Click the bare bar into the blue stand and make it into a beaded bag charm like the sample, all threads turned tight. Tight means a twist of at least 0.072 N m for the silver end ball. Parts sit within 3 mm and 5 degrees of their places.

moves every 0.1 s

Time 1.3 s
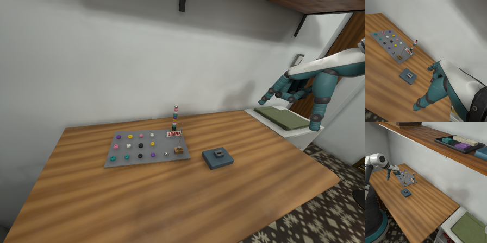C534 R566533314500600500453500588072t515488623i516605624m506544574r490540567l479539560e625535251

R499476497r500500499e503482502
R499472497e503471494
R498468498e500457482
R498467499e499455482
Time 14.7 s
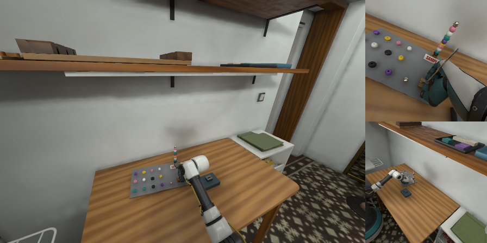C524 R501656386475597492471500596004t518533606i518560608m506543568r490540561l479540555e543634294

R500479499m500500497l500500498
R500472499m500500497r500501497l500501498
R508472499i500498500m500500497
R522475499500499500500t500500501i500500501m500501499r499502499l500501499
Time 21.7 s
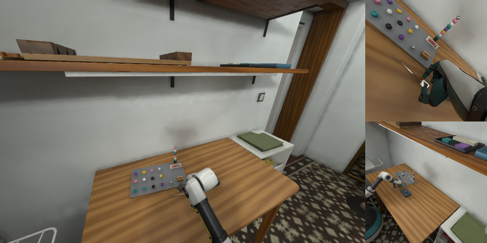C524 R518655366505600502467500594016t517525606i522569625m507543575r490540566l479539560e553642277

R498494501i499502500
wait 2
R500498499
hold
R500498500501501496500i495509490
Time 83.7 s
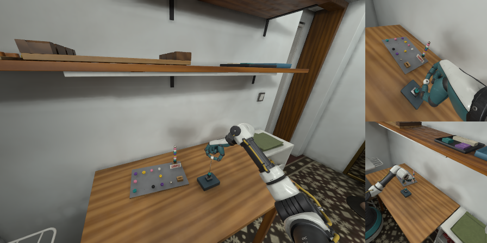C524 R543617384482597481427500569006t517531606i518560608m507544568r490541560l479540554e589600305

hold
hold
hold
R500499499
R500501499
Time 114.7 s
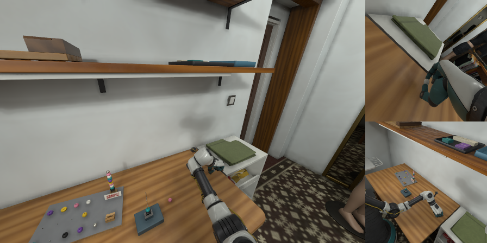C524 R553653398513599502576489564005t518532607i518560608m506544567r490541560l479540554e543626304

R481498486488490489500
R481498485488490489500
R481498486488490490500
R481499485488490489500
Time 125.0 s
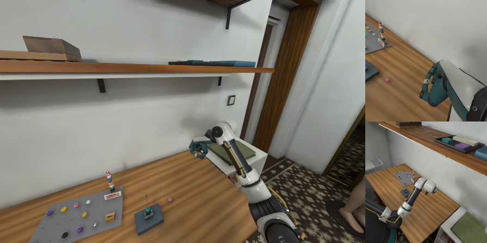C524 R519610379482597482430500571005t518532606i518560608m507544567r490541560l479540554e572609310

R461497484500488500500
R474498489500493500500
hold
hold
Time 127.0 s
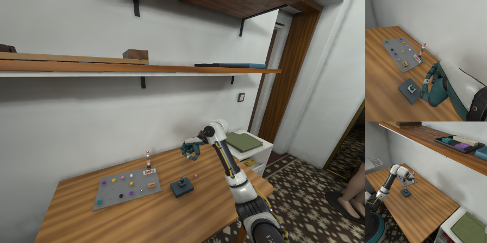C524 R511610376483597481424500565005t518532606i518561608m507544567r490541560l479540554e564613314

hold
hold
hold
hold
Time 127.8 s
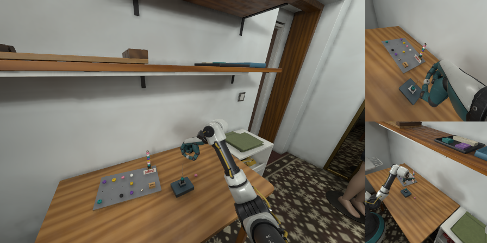C524 R511610375483597481424500565005t518532606i518560608m507544567r490541560l479540554e562613312

R498503502
R495507503
R494507503
R495505503t500501500
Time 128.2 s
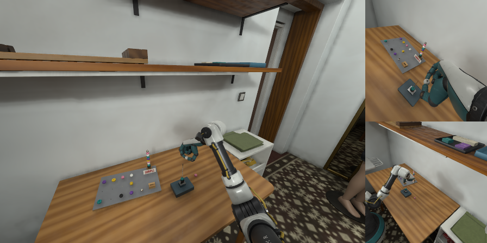C524 R509613377483597480424500565005t518532606i518560608m507544567r490541560l479540554e560614312

R497502502
R498501500
hold
R499499499
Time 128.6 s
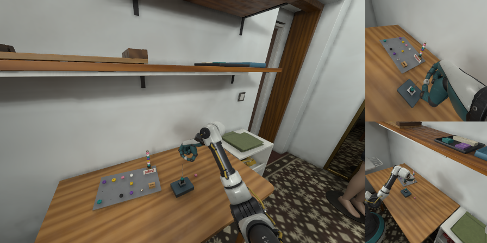C524 R508614377483597480424500565005t518532607i518560608m507544567r490541560l479540554e558614312

hold
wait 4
R499497498
hold
hold
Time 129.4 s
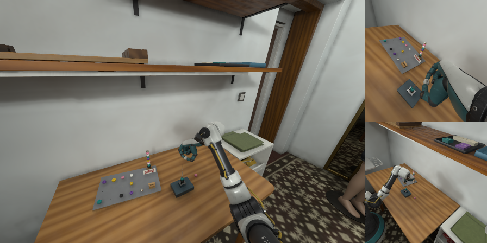C524 R508614377483597480424500565005t518532607i518560608m507544567r490541560l479540554e558614312

hold
R492503491
R486507486
R488507488
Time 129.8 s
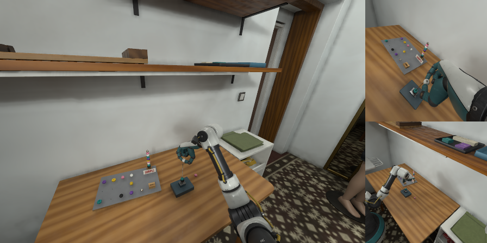C524 R505616374483597481424500565005t518532607i518560608m507544567r490541560l479540554e557617310

R495504494
hold
hold
hold
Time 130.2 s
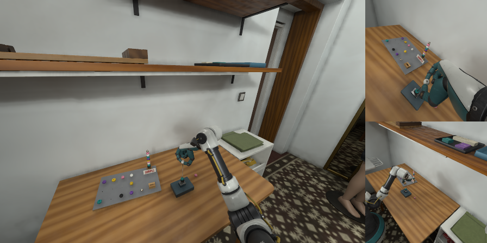C524 R504617374483597480424500565005t518532607i518560608m507544567r490541560l479540554e556618309

hold
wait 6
R499500499
R499501499
R500502498
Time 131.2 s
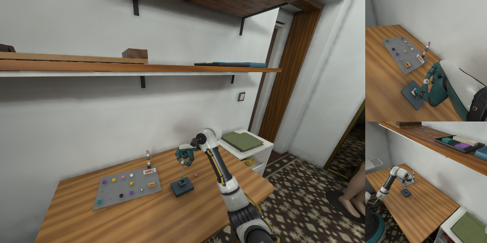C524 R504618374483597480424500565005t518532607i518560608m507544567r490541560l479540554e556618309

R500502498
R500503499
R499502499
R499501499
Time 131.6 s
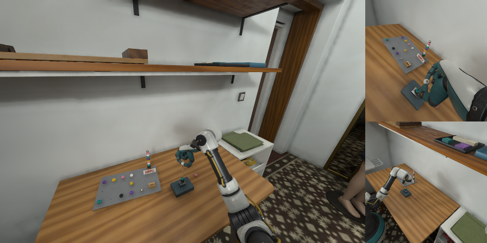C524 R504619374483597480424500565005t518532607i518560608m507544567r490541560l479540554e557619309

hold
hold
hold
R500505498
R500513498
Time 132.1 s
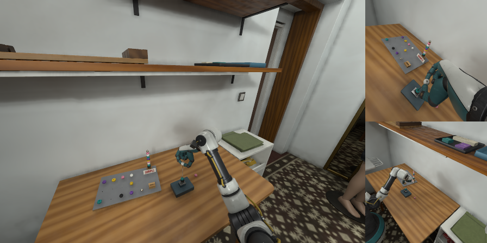C524 R504620374483597480424500565005t518532607i518560608m507544567r490541560l479540554e557619308

R500524498
R500532499
R500536499
R499535499
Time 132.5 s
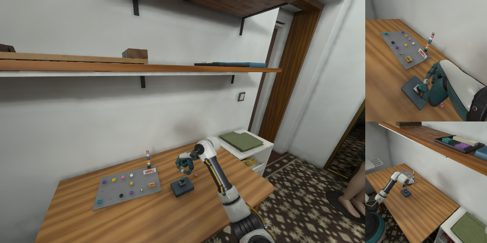C524 R505633374483597480424500565005t518532607i518560608m507544567r490541560l479540554e558624303

R499527498
R500517498
R500507498
hold
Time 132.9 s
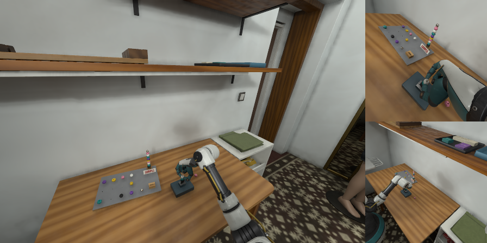C524 R505642374483597480424500565005t518532607i518560608m507544567r490541560l479540554e558627300

hold
hold
Ri500498499
Rt500499500i500499500
Rt500497500i500502500
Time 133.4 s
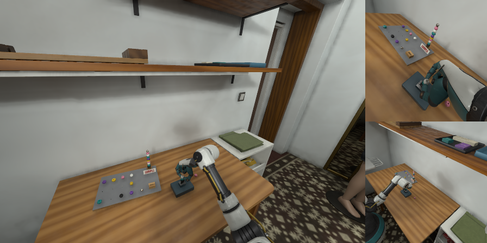C524 R505642374483597480424500565006t518532607i518561608m507544567r490541560l479540554e558627300

Rt500495502i500504500
R500498499t499493501i499508499m500500502r500500502l500500501
Rt499496499m500500504r500499503l500499502
Rt499499499i499504500m500500505r500499504l500498503
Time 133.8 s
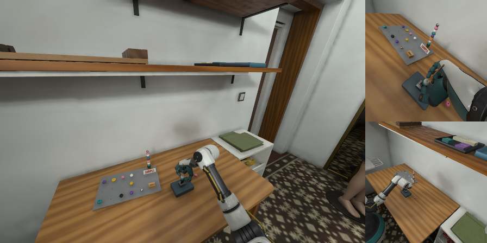C524 R505642374483597480424500565016t517525607i517568608m507544569r490541562l479540555e558627300

Rt500501499m500500504
R501498501i500499500m500500503l500500502
R505497505r500500502l500500502
R509496510
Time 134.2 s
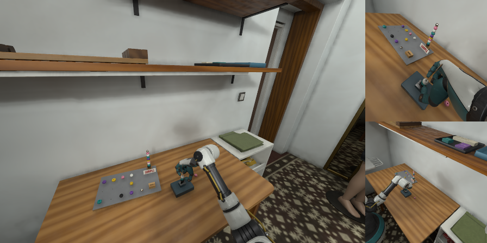C524 R506642375483597480424500565015t517526606i517568608m507544574r491540565l479539558e558627301

R512496513500501500500
R514498514500505500500l500501501
R515499514500511500500
R516500513500516500500
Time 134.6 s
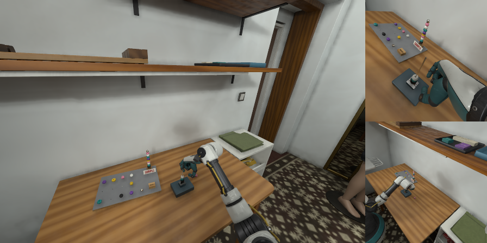C524 R511641381482597481429500570015t517526606i517568608m507544574r491540566l478539559e561624303

R516503511500517500500
R515504510501517500500
R516505510501517499500
R516506510500518499500
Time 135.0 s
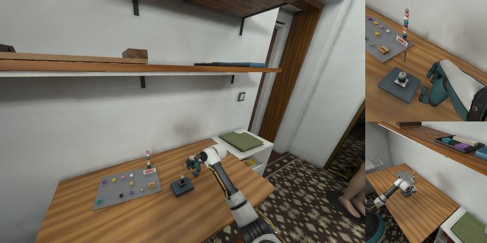C524 R518644386478597487448500585015t517526606i517568608m507544574r491540566l478539560e564625301

R516507510500518500500
R515507509500517500500
R515507509500517500500
R514508509500517500500
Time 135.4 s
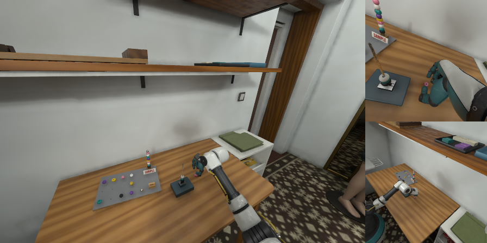C524 R524647391475596492471501596015t517526606i517568608m507544574r491540566l478539560e566626299

R513509510501517500500
R511510509501514499500
R509510508
R506507505500502500500
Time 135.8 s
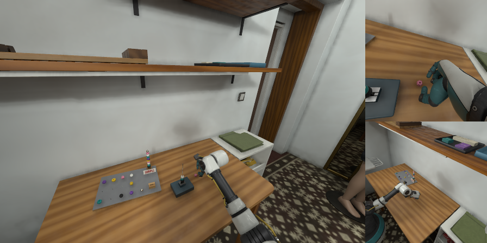C524 R529651395474597497489500599015t517526606i517568608m507544574r491540566l478539560e564627298

R503503503
hold
hold
hold
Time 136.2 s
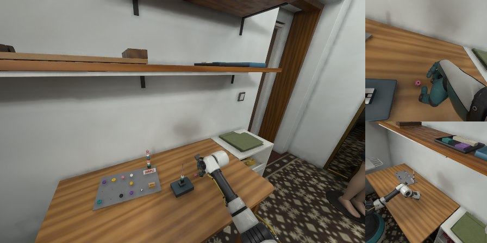C524 R530653397474596497489500599015t517526606i517568608m507544574r491540566l478539560e564627298

R491511498
R485523498
R487524498
R495513499
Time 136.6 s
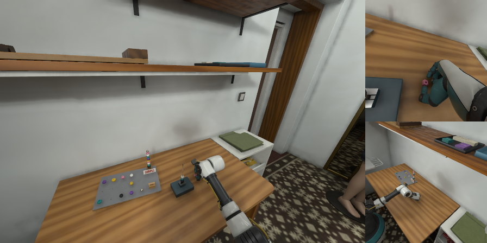C524 R526661397474596497489501599015t517526606i517568608m507544574r491540566l478539560e560630297

R499505499
hold
R500499498
hold
hold
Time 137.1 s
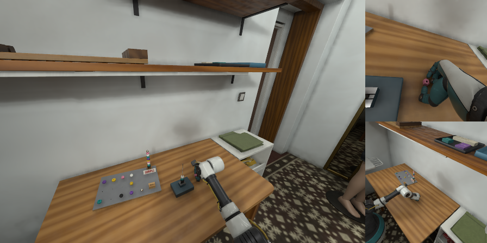C524 R526662397474596497489500599014t517526606i517568608m507544574r491540566l478539560e559630296

Rt500505500i500495500
hold
Ri501495500
Ri501495500
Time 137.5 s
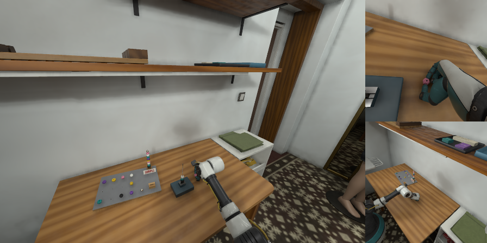C524 R526662397474596497489500599008t518530606i518563608m507544574r491540566l478539560e559630296

Ri501495500
Rt500498500i500499500
Rt500500499i500499499m500500499r500500499l500500499
Rt500503498i500497498m500500497r500500497l501500497
R499496499t500504498
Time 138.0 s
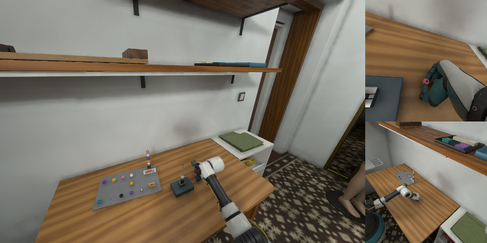C524 R526662397474596497489500599007t518530606i518561607m507544573r491540565l479539559e559630296

R499492499t501505499i501495498m500500497r500500497
R499484499m500500497r500500497l501500498
R500475499t500501500i500497499m500500497l500500498
R500469499500498500500m500500497r499500497l500500498
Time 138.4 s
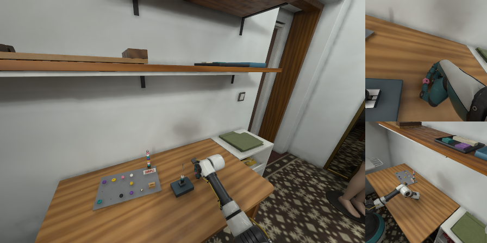C524 R526657396474596497489500599005t518532606i518561607m507544569r491540561l479539556e560629297

R500466499500494500500r499501498l500501498
R500465499500489499500l500501499
R499465500500485500500
R499464500500482500500
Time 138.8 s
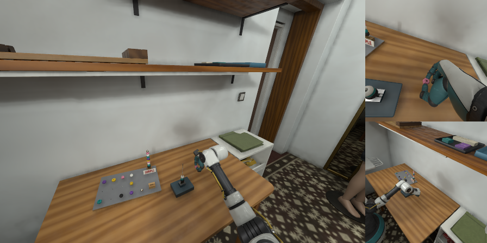C524 R526644397475597493476500597005t518532606i518561608m507544567r490541559l479541554e563624302

R500464499500481500500
R499464499500481500500
R499465499500482500500
R499465498500482500500
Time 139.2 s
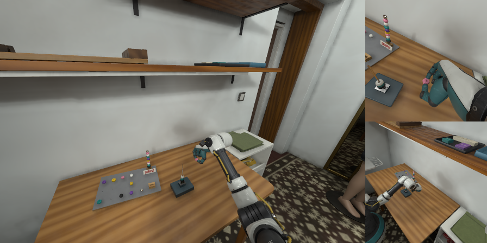C524 R525630396478597487451500587005t518532606i518561608m507544567r490541559l479541554e564615310

R498465498500481500500
R494466495500481500500
R489470489500481500500
R483478483500482500500
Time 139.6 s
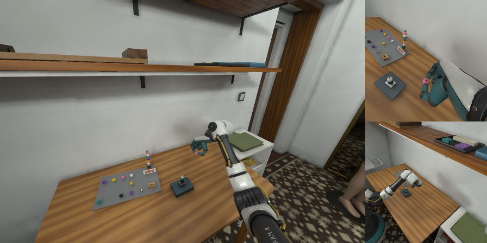C524 R524617394482597482429500571005t518532606i518561608m507544567r490541559l479541554e560606317

R479486480500482500500
R476493478500481500500
R475496477500481500500
R475498476500484501500
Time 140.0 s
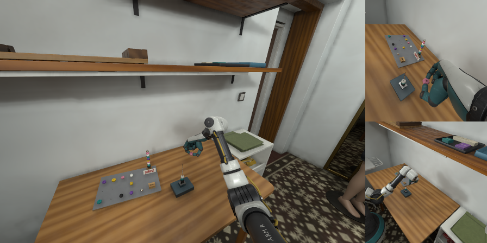C524 R515614386488597478413500549005t518532606i518561608m507544567r490541559l479541554e555606318

R477498477500491500500
R482498481500496500500
R487498487
R493498493t499500500m500500501r500501501
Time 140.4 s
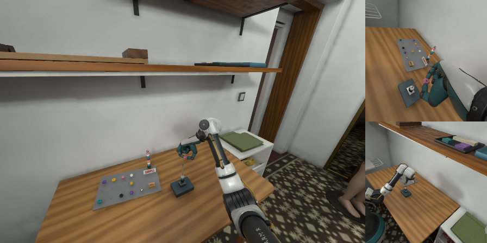C524 R507614379490597477409500542005t518532606i518561608m507544567r490541559l479541554e552610316

R497499496
hold
Rt500501499
hold
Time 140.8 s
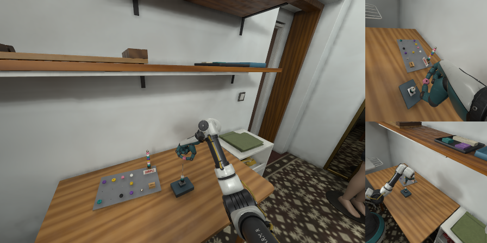C524 R507614378489597477409500542006t517531606i518561608m507544568r490541560l479541554e552610316

hold
R497499494
R495501490
R494503488
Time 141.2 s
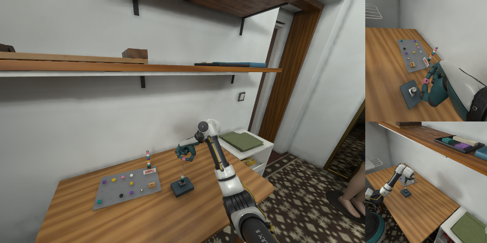C524 R506615376489597477409500542006t518531606i518561608m507544568r490541560l479541554e552611315

R495503490
R497502494
R499501497
R499501498
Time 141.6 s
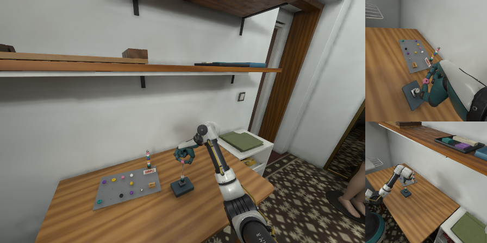C524 R505616374489597477409500542006t518531606i518561608m507544568r490541560l479541554e553613314

hold
hold
hold
R500499499
R500501499
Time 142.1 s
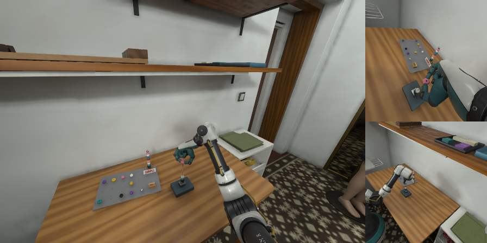C524 R505617374489597477409500542006t518531606i518561608m507544568r490541560l479541554e553614314

R500502499
R500503498
R500503498
R500503498
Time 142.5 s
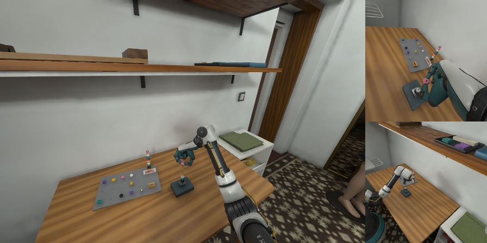C524 R505619374489597477409500542006t518531606i518561608m507544568r490541560l479541554e554615313

R500501499
hold
hold
hold
R499505498
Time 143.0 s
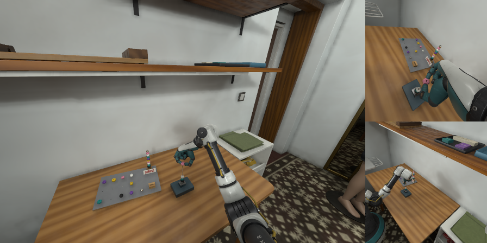C524 R505619374489597477409500542006t518531606i518561608m507544568r490541560l479541554e554615313

R499513498
R499521498
R500525498
R499528498
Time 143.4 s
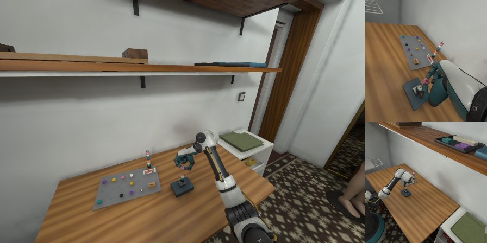C524 R505628374489597477409500542006t518531606i518561608m507544568r490541560l479541554e554618310

R499528499
R499523499t500501499i501496499
R500515498i501497499m500500499r500500499
R500507498
